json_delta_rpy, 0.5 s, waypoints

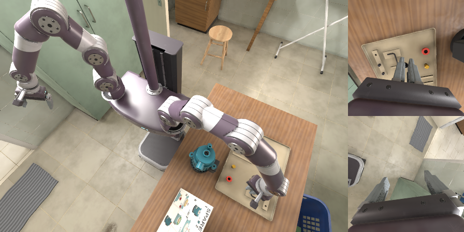R 323 -430 354, 32 -29 -90, 54 -73 42, 94. L 132 660 143, 6 -1 -100, -40 -92 -1, 12. Base. Camera 325 367 1004, -37 -24 -89, -49 87 -3

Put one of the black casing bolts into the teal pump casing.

{"right": {"position": {"x": -0.1, "y": -0.1, "z": 0.0}}, "left": {"position": {"x": -5.7, "y": -63.3, "z": 28.2}, "rotation": {"roll": -6.3, "pitch": -1.3, "yaw": -35.6}, "grip": 0.00}, "base": {"forward": 0.1, "left": 0.0, "turn_left": 0.0}}
